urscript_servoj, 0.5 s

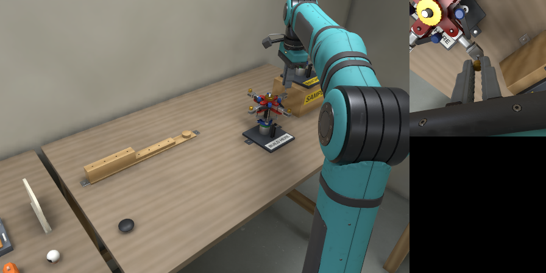R joints 44 7 85 0 88 76, 545 -465 1021, 0 1 -100, 87 -50 0, 10. Camera 0 378 1499, 60 -54 -59, -66 -76 2
servoj([0.7670, 0.1259, 1.4844, 0.0055, 1.5312, 1.3255])
rq_move(231)

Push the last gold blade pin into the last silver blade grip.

servoj([0.7637, 0.1227, 1.5350, -0.0057, 1.4805, 1.3297])
rq_move(255)
